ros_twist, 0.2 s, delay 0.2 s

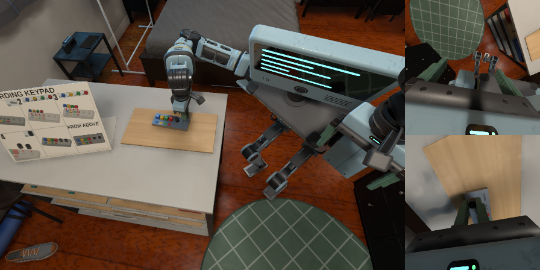R 471 -278 76, 0 0 -100, 74 67 0, 18. L 355 248 373, 0 0 -100, 0 -100 0, 110. Base. Camera 693 236 766, -27 -47 -84, -83 56 -4

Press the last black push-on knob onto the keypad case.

right_twist: {linear: {x: 0.004, y: -0.003, z: -0.023}, angular: {x: 0.00, y: 0.00, z: 0.00}}
right_gripper: {position: 0.000}
left_twist: {linear: {x: 0.000, y: 0.000, z: 0.000}, angular: {x: 0.00, y: 0.00, z: 0.00}}
left_gripper: {position: 0.110}
cmd_vel: {linear: {x: 0.000, y: 0.000}, angular: {z: 0.00}}
